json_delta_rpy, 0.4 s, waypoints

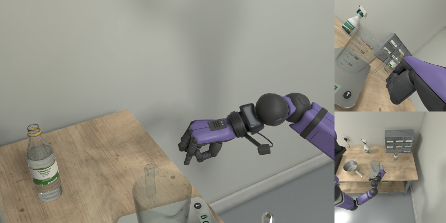R 443 -107 119, 49 -4 -87, 86 12 49, 0, tips 22 45 80, 18 50 119, 6 36 87, -8 31 78, -19 32 71. Base. Camera 538 597 739, -6 -83 -56, -100 8 -2

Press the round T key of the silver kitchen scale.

{"arm": {"position": {"x": -40.8, "y": 46.5, "z": -20.5}, "rotation": {"roll": 5.2, "pitch": 1.0, "yaw": 5.6}, "thumb": {"thumb_x": -0.4, "thumb_y": -0.1, "thumb_z": 0.0}, "index": {"index_x": 0.0, "index_y": 0.2, "index_z": -0.3}, "middle": {"middle_x": 0.1, "middle_y": 0.0, "middle_z": 0.0}, "ring": {"ring_x": 0.0, "ring_y": 0.0, "ring_z": -0.2}, "little": {"little_x": -0.6, "little_y": -0.4, "little_z": 0.5}}, "base": {"forward": 0.0, "left": 0.1, "turn_left": 0.0}}
